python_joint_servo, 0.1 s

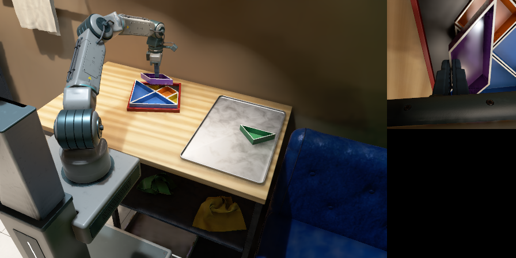R joints -29 62 -46 63 42 70 55, 711 91 93, -1 -1 -100, -93 -36 1, 3. Torso joints 507. Base. Camera -472 -555 834, 73 27 -63, 38 -92 4
arm.servo_j([-0.512, 1.090, -0.800, 1.099, 0.730, 1.229, 0.968])
arm.gripper.move(0.003)
torso.move(0.507)
base.move(0.000, 0.000, 0.000)

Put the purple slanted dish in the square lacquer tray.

arm.servo_j([-0.496, 1.164, -0.772, 0.943, 0.736, 1.265, 1.037])
arm.gripper.move(0.000)
